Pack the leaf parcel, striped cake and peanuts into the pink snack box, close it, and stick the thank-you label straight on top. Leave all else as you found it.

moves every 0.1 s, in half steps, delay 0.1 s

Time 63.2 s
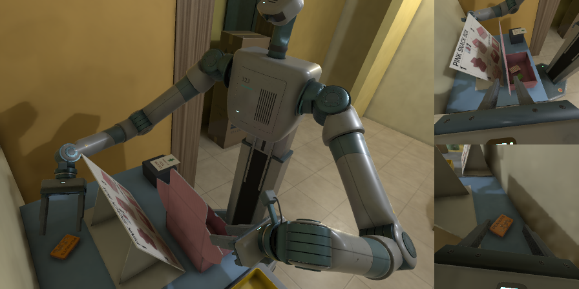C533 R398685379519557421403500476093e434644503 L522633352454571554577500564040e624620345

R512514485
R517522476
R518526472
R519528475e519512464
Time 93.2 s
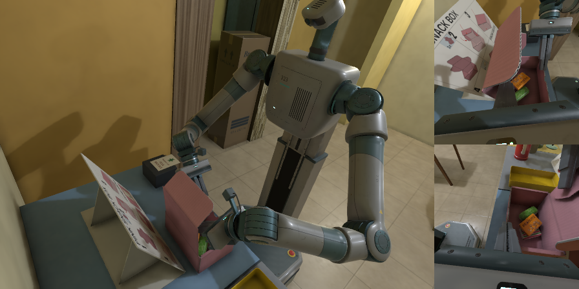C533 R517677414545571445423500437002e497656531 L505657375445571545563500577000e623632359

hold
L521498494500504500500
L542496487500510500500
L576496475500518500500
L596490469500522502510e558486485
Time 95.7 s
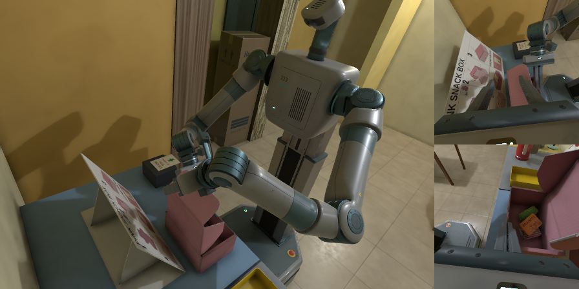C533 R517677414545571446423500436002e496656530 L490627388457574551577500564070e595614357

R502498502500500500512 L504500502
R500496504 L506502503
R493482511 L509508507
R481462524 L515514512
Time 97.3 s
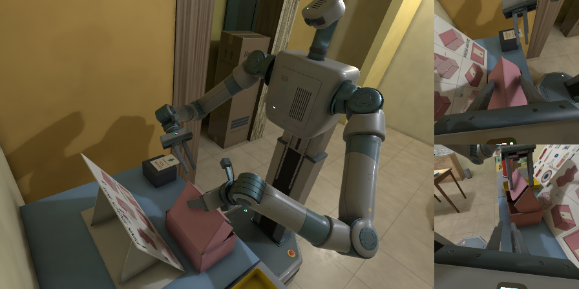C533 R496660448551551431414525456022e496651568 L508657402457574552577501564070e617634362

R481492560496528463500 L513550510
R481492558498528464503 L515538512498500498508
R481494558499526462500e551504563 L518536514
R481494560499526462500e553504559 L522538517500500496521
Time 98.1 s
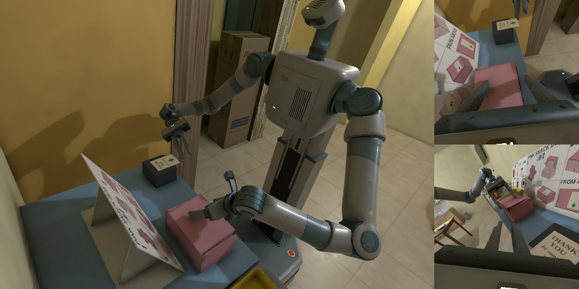C533 R489658468543529414422560482025e512651590 L512670406457574551577501564100e624640365

R477494560496526463500
R478494562496526463503 L502502500
R478494562496528463500 L502488500
R479496560498528464500 L502474500
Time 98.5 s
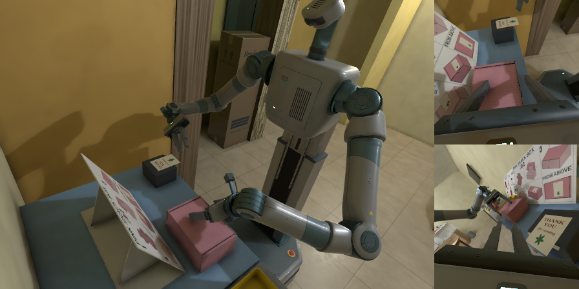C533 R484657480532518407438578493028e525650601 L513671407457574551577500564100e624641365

R479498556498528464500 L502454498
R480500552498528464500 L501442492498500500479e486482486
R480504546498528464500 L501442472
R483508544498528464500 L503452454496500498469
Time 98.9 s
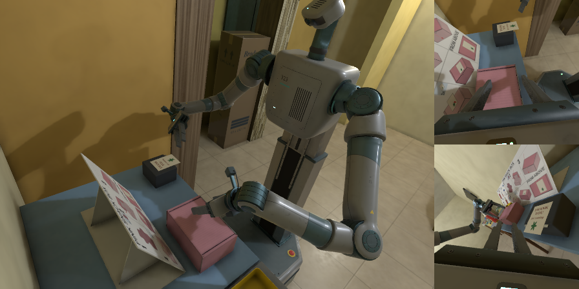C533 R481657489520512403454589501028e533649606 L513664406457575551577500564079e623638364

R483514542496528465500 L504468432495500495500
R483522540496528465503 L504478420493500493476
R484536532498528464500 L504486414493500493500
R487548523498526464500 L502486414493500493480
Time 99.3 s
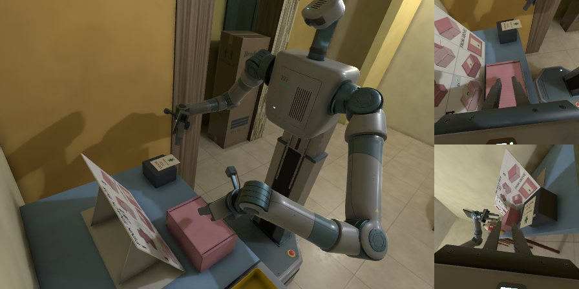C533 R477661497504507400478597506031e545649611 L513658392460578548577500564030e621631358

R492558513498526464500e554520486 L504488418493500495500
R495560505498526466500e552522482 L503488426493500495490
R496552502497524471500e542518485 L503492440493500495500
R498540500499518478500e529510491 L503492458
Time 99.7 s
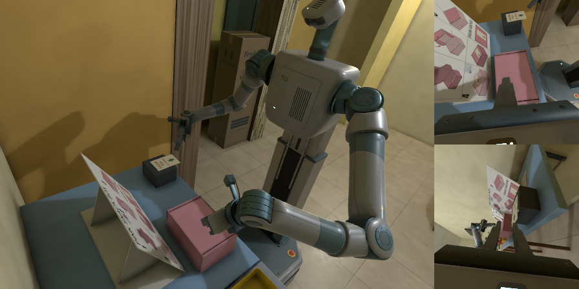C533 R475672498490506401500600506031e554652609 L513657379462581545577500564000e620625355

R500522502e515506494 L503496476
R500510502501504494500
hold
hold
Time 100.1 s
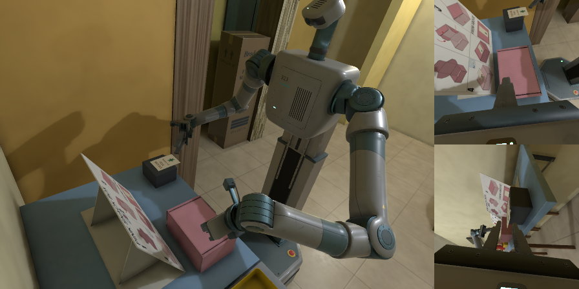C533 R475675499486507401507600506031e556652608 L513656376463582544577500564000e619624355

R502498500
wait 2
R502498498
hold
R504498498
hold
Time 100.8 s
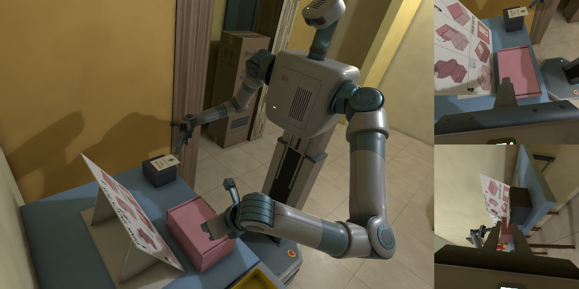C533 R475675498486507401506600506031e556652608 L513656376463582544577500564000e619624355

hold
R502498500
hold
R501498492
R498500480
R498500466500500500496
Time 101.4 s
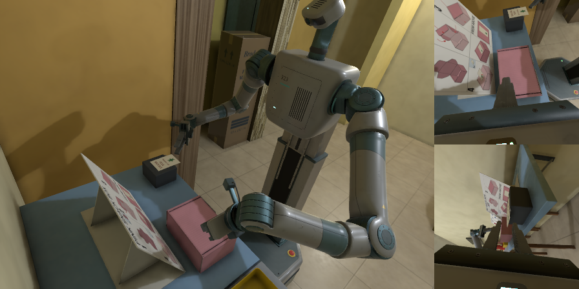C533 R475675498486507401506600506031e556652608 L513656376463582544577500564000e619624355

R495500455
R496502453500500500495
R495502455
R498502466
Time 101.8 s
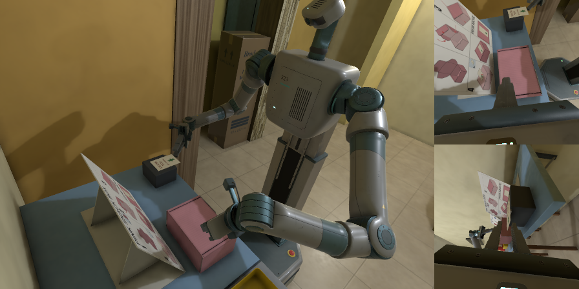C533 R474675491486507401506600506026e553655605 L513656376463582544577500564000e619624355

R500498480
hold
hold
hold
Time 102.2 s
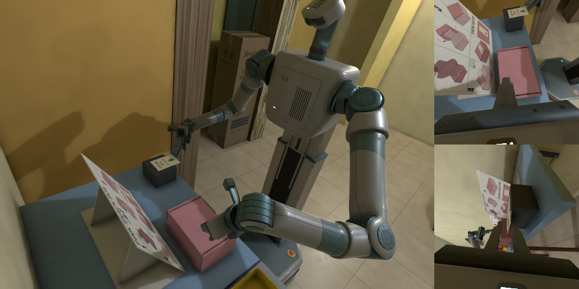C533 R474675486486507401506600506026e551656603 L513656376463582544577500564000e619624355

R502498502500500500474
hold
hold
hold
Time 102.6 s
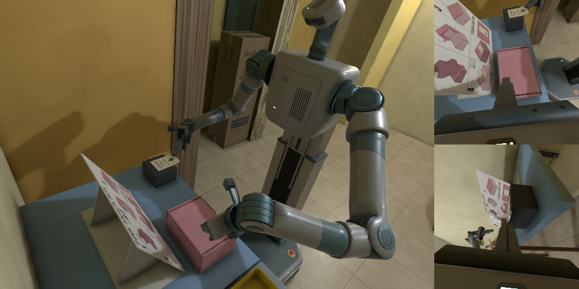C533 R474676486486507401507600506000e551656603 L513656376463582544577500564000e619624355

hold
hold
R498480500
R496460498
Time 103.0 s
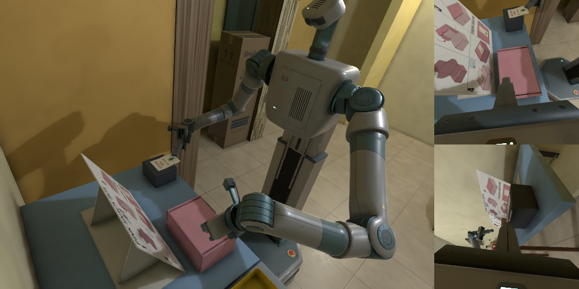C533 R474675486486507401507600506000e551656603 L513656376463582544577500564000e619624355

R494440497500498500500
R496430498
R499426490
R509430475498498502500
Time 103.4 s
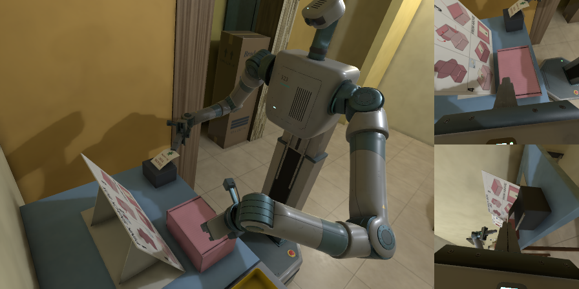C533 R473664485487507401507600506000e545650608 L513656376463582544577500564000e619624355

R527450447
R544472421e465504488
R556490402500502500500e458510477 L502498500
R559498396e447506473
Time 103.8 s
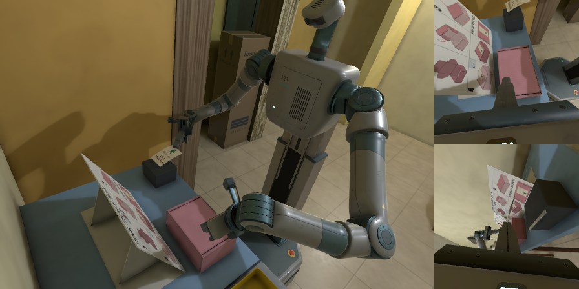C533 R478658473487506401506600506000e539650608 L513656376463582544577500564000e619624355

R553500412e440500477
R543500429500502500500e436492480
R537500442e436490482
R537498444e468514468
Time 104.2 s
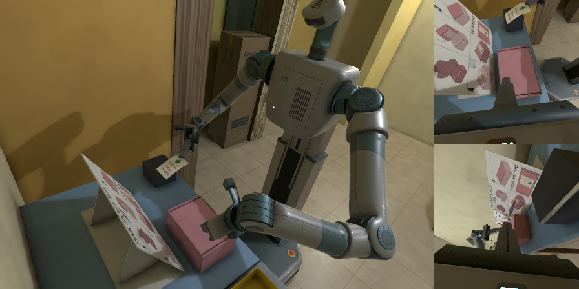C533 R486658459485507401506600506000e529649604 L513656376463582544577500564000e619624355

R542498437e528558437
R545500425e578592407
R549502413500502500500e599602383
R554502404e600594369
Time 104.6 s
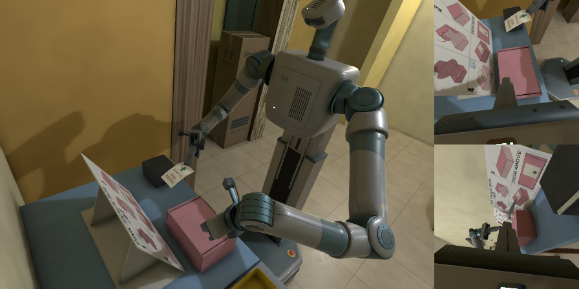C533 R494658446485506401506600505000e538662591 L513656376463582544577500564000e619624355

R559502396502504500500e599582363
R561500394e593566360
R561500393e589552364
R561500394500502500500e584538367
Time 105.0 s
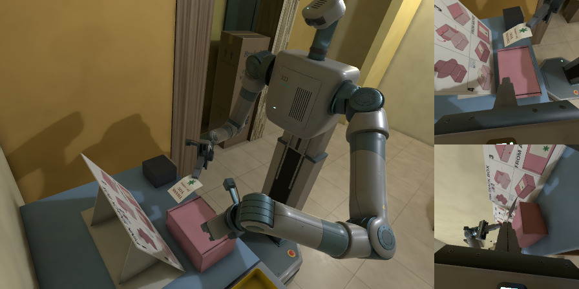C533 R504659428483507402506600506000e554674567 L513656376463582544577500564000e619624355

R561500394500502500500e580528373
R561500394500502500500e575518378
R556500406500502500500e565508393
R545500425500502500500e552502416
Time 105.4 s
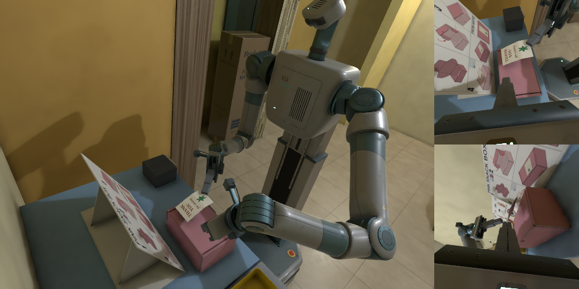C533 R514659409482506402506600505000e568678546 L513656375463582544577500564000e619624355

R530500451e533500444
R515498478e516500470
R505498495e503500488
Re498500496
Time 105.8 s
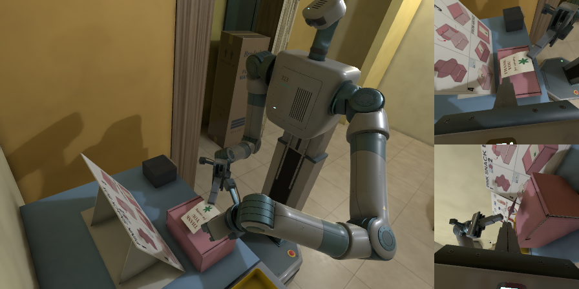C533 R518659402481507402506600505000e572678539 L513656375463582544577500564000e619624355

hold
hold
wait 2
R499498506
hold
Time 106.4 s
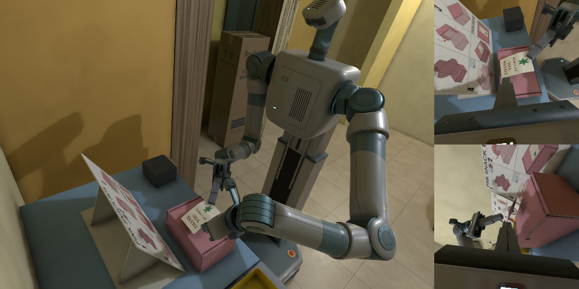C533 R518659402482507402506600505000e572678539 L513656375463582544577500564000e619624355

hold
hold
hold
R500510502 L490506513
R502520504 L479514524
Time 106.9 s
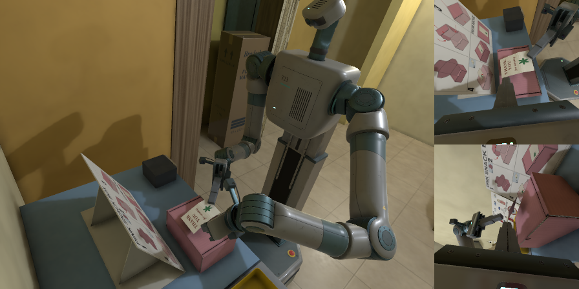C533 R518660402482507402506600505000e572678539 L513657376463582544577500564000e619624355

R503528504500502500500 L467522536
R503532506 L463524538
R505532505 L463526540498502500500
R503528504 L465526540
